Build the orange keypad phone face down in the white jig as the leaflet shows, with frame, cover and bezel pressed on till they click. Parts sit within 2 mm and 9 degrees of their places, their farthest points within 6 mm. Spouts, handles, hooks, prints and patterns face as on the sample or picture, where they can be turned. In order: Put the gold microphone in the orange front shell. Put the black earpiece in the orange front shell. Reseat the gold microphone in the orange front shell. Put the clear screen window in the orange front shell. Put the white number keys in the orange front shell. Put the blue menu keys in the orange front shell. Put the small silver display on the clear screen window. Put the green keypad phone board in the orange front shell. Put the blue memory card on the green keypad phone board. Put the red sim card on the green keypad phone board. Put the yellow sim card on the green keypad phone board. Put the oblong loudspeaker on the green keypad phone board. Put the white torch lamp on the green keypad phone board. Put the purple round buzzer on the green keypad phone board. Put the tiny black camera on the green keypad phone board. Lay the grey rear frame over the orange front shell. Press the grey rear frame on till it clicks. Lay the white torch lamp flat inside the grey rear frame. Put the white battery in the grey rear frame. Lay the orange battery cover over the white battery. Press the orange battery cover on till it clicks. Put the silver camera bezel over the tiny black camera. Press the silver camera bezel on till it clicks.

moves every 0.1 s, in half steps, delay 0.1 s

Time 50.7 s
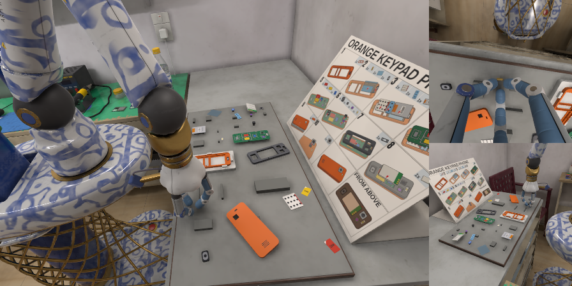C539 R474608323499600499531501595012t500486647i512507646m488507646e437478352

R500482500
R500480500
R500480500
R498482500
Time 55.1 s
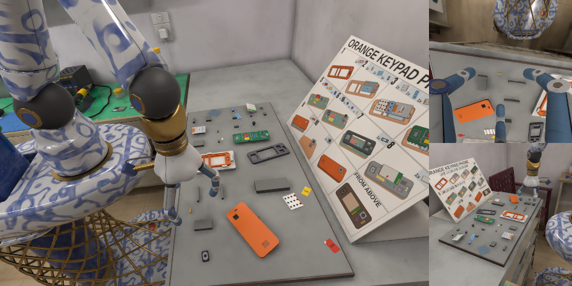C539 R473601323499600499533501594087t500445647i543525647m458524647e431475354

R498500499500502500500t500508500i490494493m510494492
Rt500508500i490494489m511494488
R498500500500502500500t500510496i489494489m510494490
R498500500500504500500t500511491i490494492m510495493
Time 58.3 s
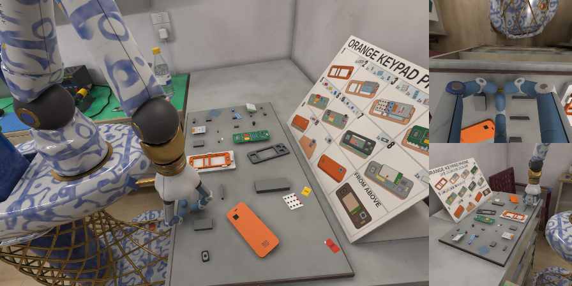C539 R470612323500600499544501590014t500485633i513507632m487507632e438479351

hold
R500500500
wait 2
R498502500
hold
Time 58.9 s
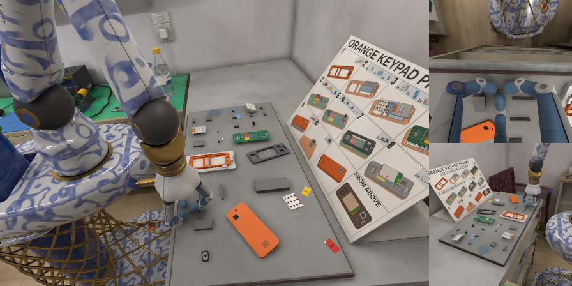C539 R470613323499600499544501590014t500485633i513507632m487507632e439479350

R500504500
R500506500
hold
R500502500
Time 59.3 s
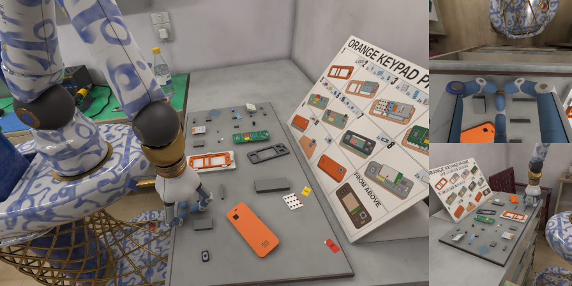C539 R470613323499600499544501590014t500485633i513507632m487507632e439480350

hold
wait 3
R498500500
R496498499
R496498499
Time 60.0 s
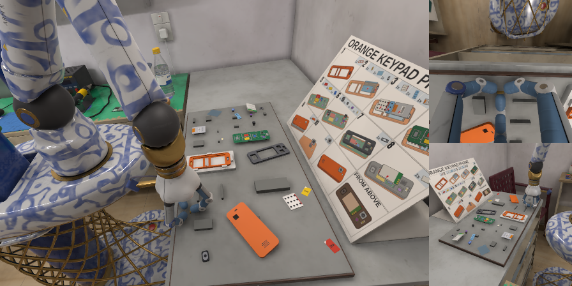C539 R470614323499600499544501590014t500485633i513507632m487507632e439480350

hold
R498498500
R496498501
R496498499
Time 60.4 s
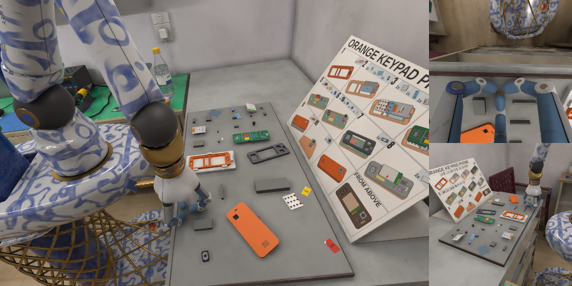C539 R469613323499600499544501590014t500485633i513507632m487507632e439479350

hold
R500498500
R502496501
R506496501
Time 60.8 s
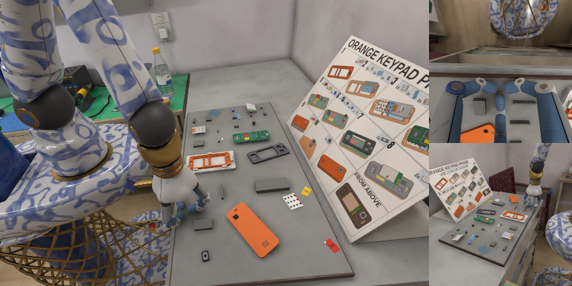C539 R469613323499600499544501590014t500485633i513507632m487507632e438479350

R506498501
R506500501
hold
R504500499
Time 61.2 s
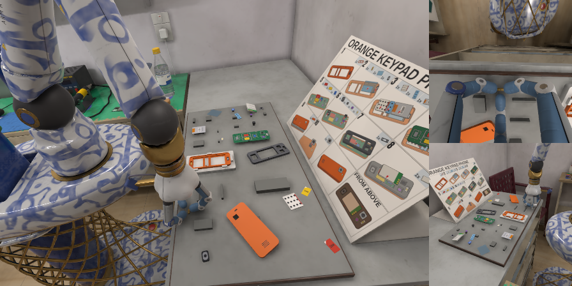C539 R470613323499600499544501590014t500485633i513507632m487507632e439479350

hold
hold
hold
R500498500t500498500i502501500m498501500
R500494500
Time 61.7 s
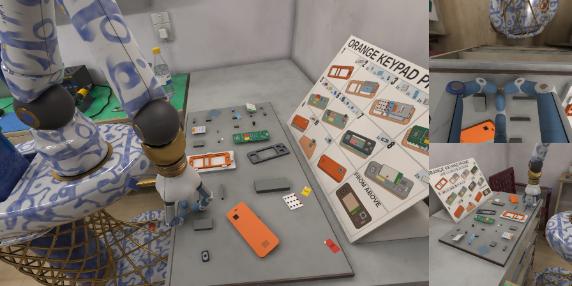C539 R471613323499600499544501590014t500485633i513507632m487508632e439479350

R500492500t500498500i502501500
R500490500
hold
R502498501
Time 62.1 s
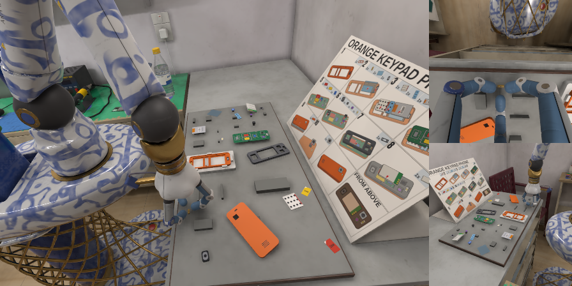C539 R471611323499600499544501590018t500483633i515508633m485508632e438479351

R504504501500502500500
R506506501
R508506500500502500500
R508508500500502500500
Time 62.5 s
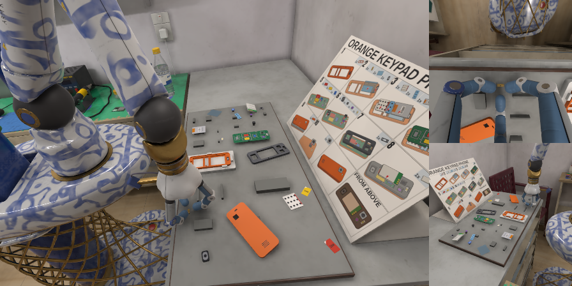C539 R472612323499600499545501589018t500483633i515508633m485508632e439480351

R506506501
hold
hold
hold
hold
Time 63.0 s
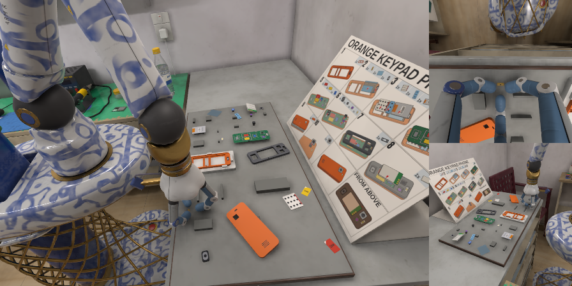C539 R473613323499600499545501589018t500483633i515508633m485508632e440480351

R500502500
R500504500
R500504500
R500504500
hold
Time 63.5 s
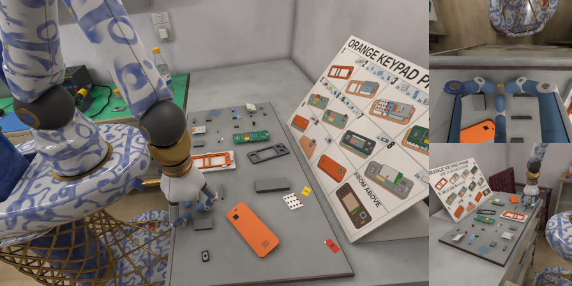C539 R473614323499600499545501589018t500483633i515508633m485508632e441481350

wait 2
Rt500506500i496498500m504498500
hold
Ri496498500m504498500
Rt500501498i498498498m501500499
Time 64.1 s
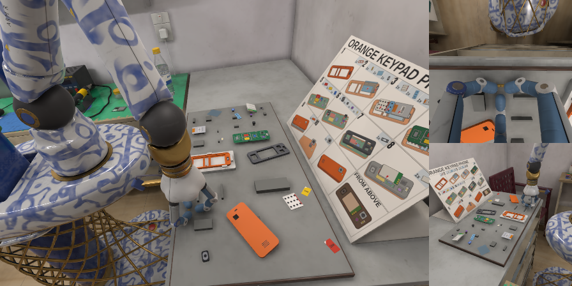C539 R473614323499600499545501589012t500487633i513508634m488507633e441481350

Rm500500499
Rm500500499
Rt500501499
hold
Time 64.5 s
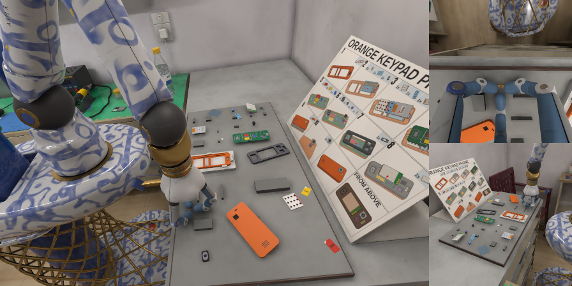C539 R473614323499600499545501589012t500486632i512508633m489507632e441481350

hold
hold
R500498500
R500496500
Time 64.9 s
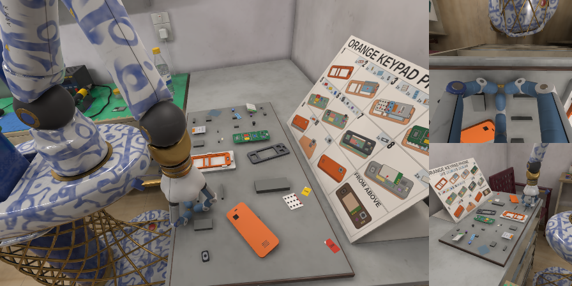C539 R473614323499600499545501589012t500486632i512508633m489507631e441481350

R500494500
R500494500
R500496500
hold
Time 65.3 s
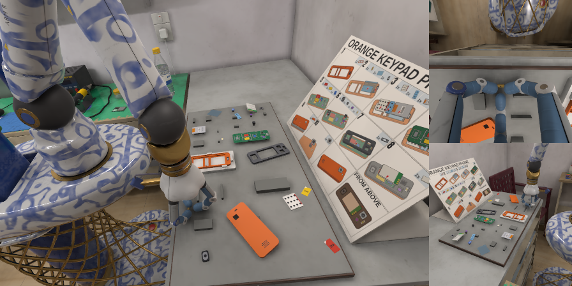C539 R473613323499600499545501589012t500486632i512508633m489507631e440480351

hold
R500498500
R500494500
R500492500
R498490500
R499486502
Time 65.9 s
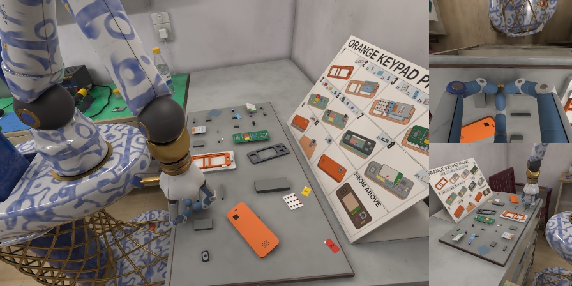C539 R473611323499600499545501589012t500486632i512508633m489507631e439479351

R499482502
R499478504
R500474510
R500474525
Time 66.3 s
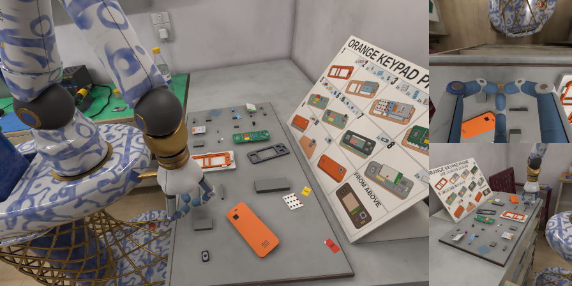C539 R472607324499600499545501589012t500486632i512508633m489507631e435477353

R498478537e478486528
R498484552
R499494566
R498506579
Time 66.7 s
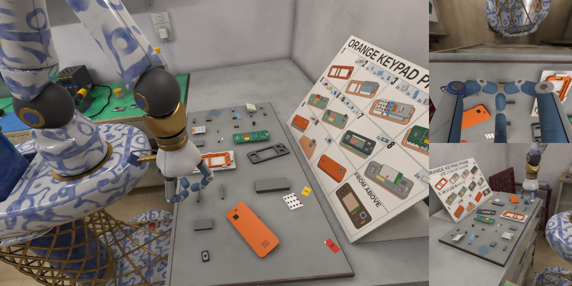C539 R472603333500600499545501589012t500486632i512508633m489507631e430474359

R497514585
R497516583
R496518573
R499516558
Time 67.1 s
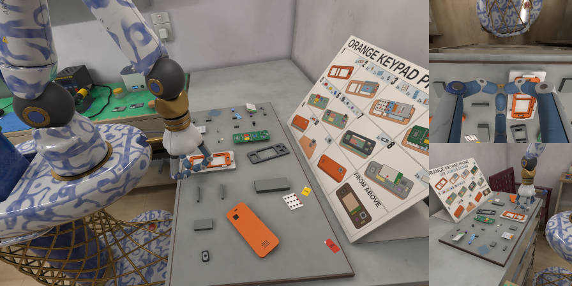C539 R472606351500600499545501589012t500486632i512508633m489507631e430475365

R498514544
R499512529
R500508516
R500504508500500500500
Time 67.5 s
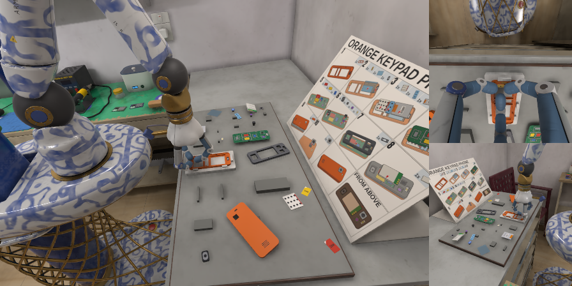C539 R472609359500600499545501589012t500486632i512508633m489507631e432476368

hold
hold
hold
R500502500
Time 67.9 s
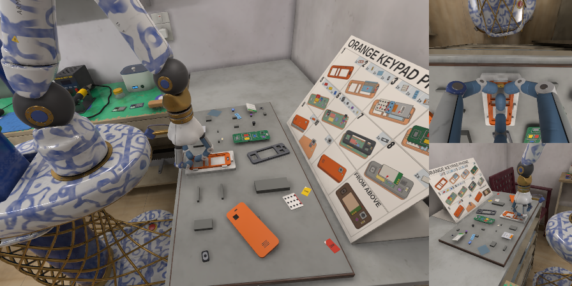C539 R472609360500600499545501589012t500486632i512508633m489507631e432476368

hold
R500504500
R500504498
hold
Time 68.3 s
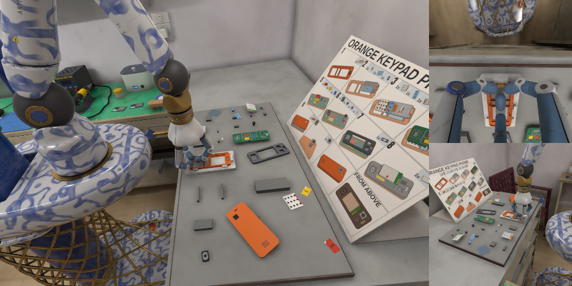C539 R472610360500600499545501589012t500486632i512508632m489507631e433476368

hold
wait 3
R502502500
hold
hold
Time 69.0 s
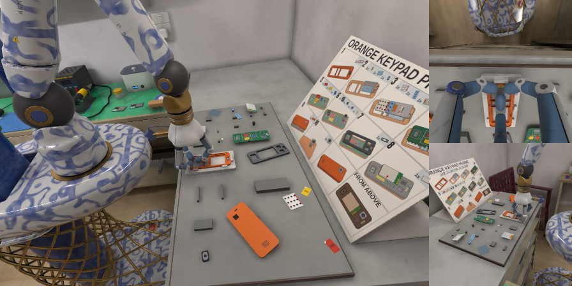C539 R472610360500600499545501589012t500486632i512508632m489507631e433476368

hold
Rt500501500i500498500
Rt500500501i499500500
Rt500499500i501501500m499501500
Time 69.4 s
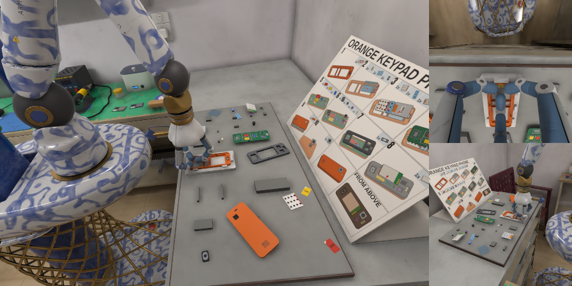C539 R472610360500600499545501589012t500486632i512508632m489507631e433476368

R500500500t500498500
hold
R500496500m499500500
R500494500i501500500m499500500
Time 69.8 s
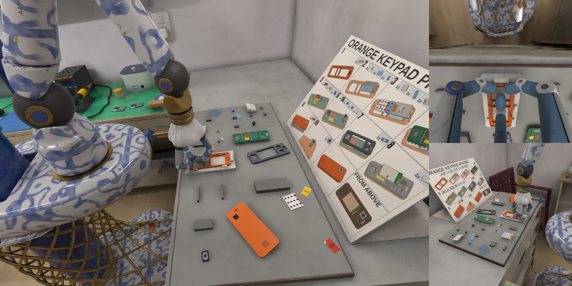C539 R472610360500600499545501589014t500484632i513509632m488507631e432476368

R500494500
R500494500i501499500m499501501
R500494500m499501501
R500496500m499501501
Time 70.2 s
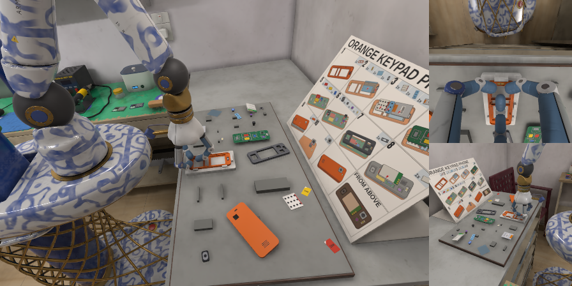C539 R472609360500600499545501589016t500484632i514509632m487508632e431475368

hold
Rm499500500
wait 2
R500494500
R500484500
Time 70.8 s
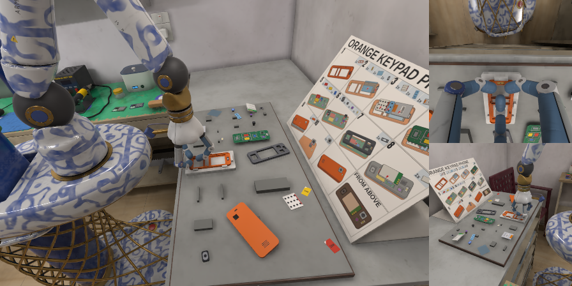C539 R472608360500600499545501589016t500484632i514508632m486508632e431475368

R500472500
R498464500
R498470500
R500482498
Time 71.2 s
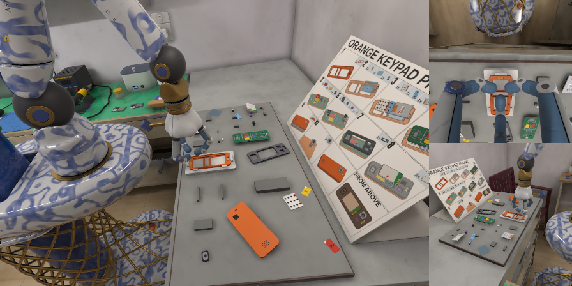C539 R472602360500600499545501589016t500484632i514508632m486508632e424473367

R502492500
hold
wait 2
Rt500497503i502501503m498501503
Rt500483512i514508512m486508512
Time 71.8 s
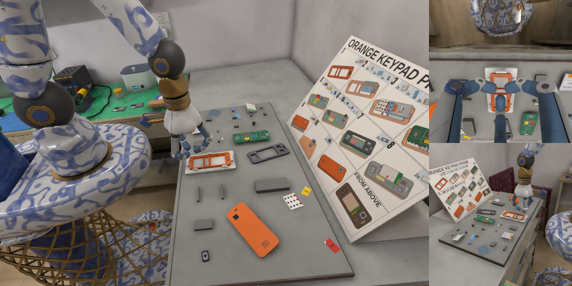C539 R472601360500600499545501589017t500484632i514508632m486508632e423472366

Rt500463516i535520517m465520517
Rt500447511i545526512m455526512
Rt500455503i540523503m460523503
Rt500470498i527516497m473516497
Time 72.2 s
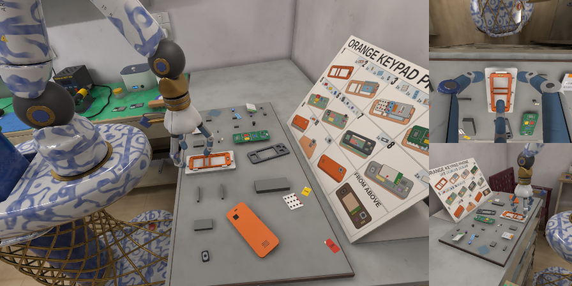C539 R472601360500600499545501589104t500439650i551530650m449530650e423472366

Ri514508497
hold
Rt500498499
Rt500498499
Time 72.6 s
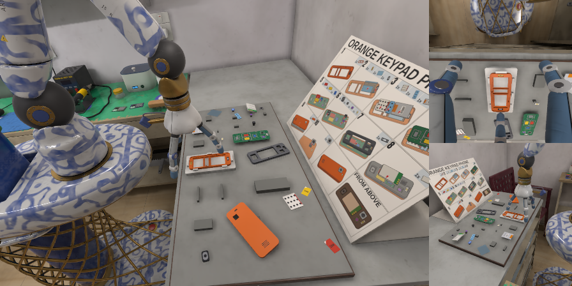C539 R472601360500600499545501589142t500419647i571541647m430541647e423472366

Rt500503501i497498501m503498501
hold
hold
Rt500503501i497498501m503498501
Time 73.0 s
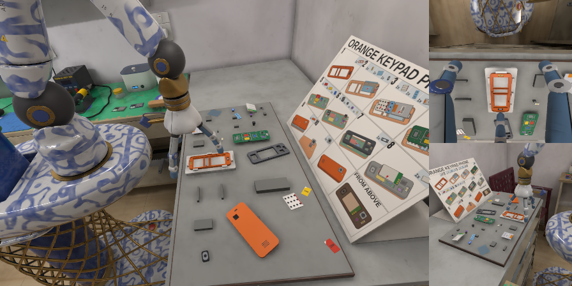C539 R472601360500600499545501589141t500421648i568539648m432539648e423472366

Rt500503501
Rt500503501i497498501m503498501
Rt500503501i497499501m503498501
Rt500503501i497499501
Rt500503501i497499501m503499501
Rt500503501i497498501m503499501
Rt500503501m503499501
Rt500503501i497498501m503498501
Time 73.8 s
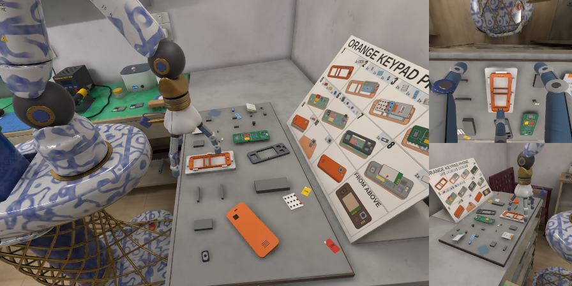C539 R472601360500600499545501589128t500428650i562536650m438536650e423472366

R500498502500498500500t500498497i502501497m497501497
R502496508500494500500t500503496i498499497m501499497
R503494520500488500500t500506497i497498497m503498497
R506490534500480500500t500510498i493496498m506496498
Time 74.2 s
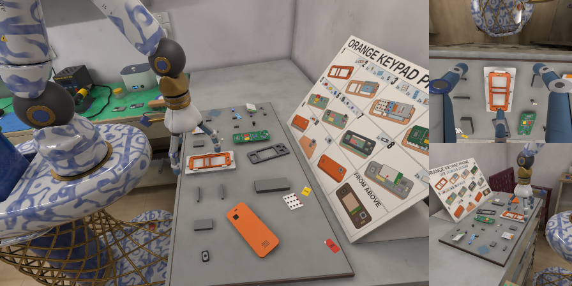C539 R472600362500600499541501591122t500432647i560535647m440535647e423472367

R509492547500472500500t500509499i491495499m508495499
R512496561500462502500t500507500i490494500m509495500
R515498574500454502500t500505500i489494500m510494500
R517498589502446500500t500505500i489494500m511494500
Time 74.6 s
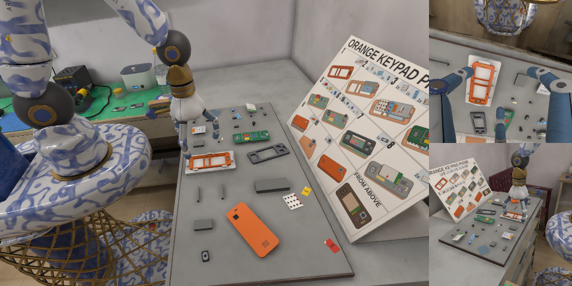C539 R475599375499600498514502599099t500442647i548528647m450529647e424473370

R517500592502442500500t500506500i490494500m510494500
R518504594502442500500t500507500i490494500m510494500e519514539
R518508594502442500500t500507500i490494500m510494500
R518514594502442500500t500508500i490494500m511494500
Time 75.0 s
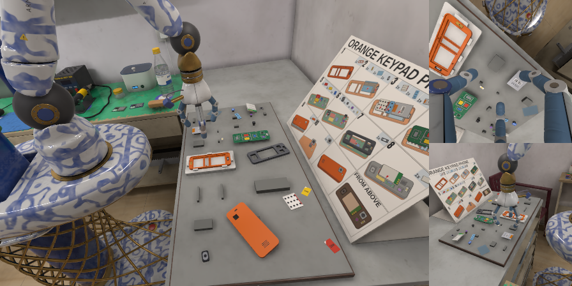C539 R479600396499600498470501595075t500449647i536521647m462522647e428476378

R518518594502442500500t500510500i490494500m511494500
R518522594502442500500t500512500i491494500m510494500
R517522589502446500500t500512500i496497500m505497500
R517520580502452500500t500512500i496498500m504498500
